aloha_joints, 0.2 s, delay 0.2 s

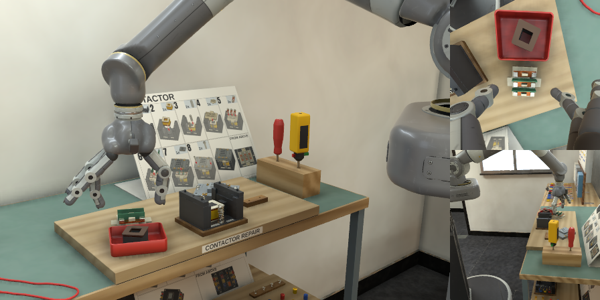R joints 23 61 29 79 -49 56 -37, 708 -47 944, 1 2 -100, 79 62 2, 106, tips 0 -66 176, 30 124 157, 0 63 178, -30 125 157. Torso joints 912. Base. Camera 102 807 1321, 39 -88 -25, -91 -41 1
[0.403, 1.066, 0.513, 1.381, -0.849, 0.977, -0.646, 0.69, 0.000, -0.066, 0.176, 0.030, 0.124, 0.157, 0.000, 0.063, 0.178, -0.030, 0.125, 0.157, 0.912, 0.000, 0.000, 0.000]

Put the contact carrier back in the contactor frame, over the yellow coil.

[0.398, 1.096, 0.513, 1.373, -0.876, 0.955, -0.615, 0.70, 0.000, -0.066, 0.175, 0.030, 0.124, 0.157, 0.000, 0.064, 0.178, -0.030, 0.125, 0.156, 0.912, 0.000, 0.000, 0.000]
